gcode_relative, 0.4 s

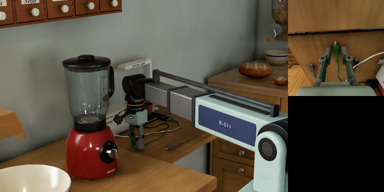R 706 -199 6, 0 -1 -100, 100 -2 0, 27. Camera -327 1039 645, 60 -75 -27, -78 -62 -2

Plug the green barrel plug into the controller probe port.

G91 G1 X0.1 Y0.2 Z-3.8
